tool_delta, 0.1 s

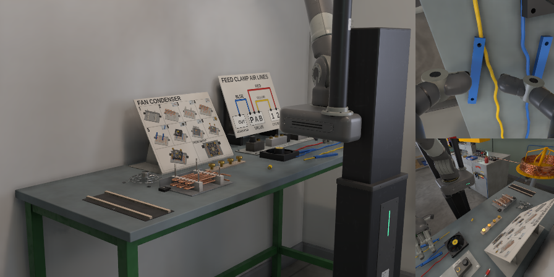R 472 395 2054, -8 99 10, -59 -13 80, 27, tips 0 -26 158, 30 125 157, 0 24 160, -30 125 157. Base. Camera 466, 0 18 98, 100 0 0

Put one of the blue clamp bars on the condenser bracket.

R474496515499498509499t500501500i500499500m500500500r500500500 B500500500
